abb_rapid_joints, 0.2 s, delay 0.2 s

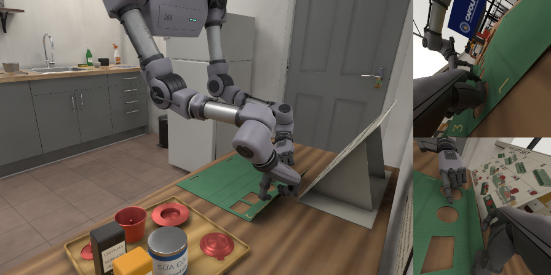R joints 22 -8 67 28 -69 -61, 547 -103 28, -2 5 -100, 54 84 4, 24, tips 15 18 108, 23 70 106, 5 44 74, -11 40 66, -27 38 60. L joints 6 -2 76 60 -62 -114, 487 84 -7, 48 -27 -84, -3 95 -32, 0, tips 33 -78 95, 27 -113 120, 5 -40 64, -11 -38 59, -27 -36 55. Torso joints 573. Base. Camera 789 -737 435, -58 74 -34, 78 63 3
T_ROB_R: MoveAbsJ [21.7,-7.6,66.8,27.8,-69.3,-60.7], vmax, fine, tool0;
T_ROB_R: g_MoveTo 23.9;
T_ROB_R: Set_thumb [15.0,18.2,108.1];
T_ROB_R: Set_index [23.1,70.4,106.0];
T_ROB_R: Set_middle [5.0,43.8,74.4];
T_ROB_R: Set_ring [-11.3,40.2,66.3];
T_ROB_R: Set_little [-27.0,37.6,59.7];
T_ROB_L: MoveAbsJ [6.1,-1.7,75.7,60.4,-62.0,-114.2], vmax, fine, tool0;
T_ROB_L: g_MoveTo 0.0;
T_ROB_L: Set_thumb [32.7,-77.8,94.7];
T_ROB_L: Set_index [26.7,-112.6,120.2];
T_ROB_L: Set_middle [5.0,-40.1,63.8];
T_ROB_L: Set_ring [-11.3,-37.8,58.5];
T_ROB_L: Set_little [-26.8,-36.0,54.7];
Set_torso [573.3];
Set_base [0.0,0.0,0.0];

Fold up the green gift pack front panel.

T_ROB_R: MoveAbsJ [19.1,-5.9,67.5,39.3,-71.4,-63.3], vmax, fine, tool0;
T_ROB_R: g_MoveTo 25.1;
T_ROB_R: Set_thumb [14.9,18.3,108.1];
T_ROB_R: Set_index [23.1,73.0,108.3];
T_ROB_R: Set_middle [5.0,44.2,74.1];
T_ROB_R: Set_ring [-11.3,40.1,66.5];
T_ROB_R: Set_little [-26.9,38.0,59.5];
T_ROB_L: MoveAbsJ [5.5,-3.3,75.2,54.2,-59.8,-113.6], vmax, fine, tool0;
T_ROB_L: Set_thumb [32.6,-77.5,95.0];
T_ROB_L: Set_index [23.7,-78.4,126.2];
T_ROB_L: Set_middle [5.0,-39.5,63.8];
T_ROB_L: Set_ring [-11.1,-37.9,58.4];
T_ROB_L: Set_little [-26.7,-36.6,54.8];
Set_torso [571.9];
Set_base [-0.1,0.0,0.0];
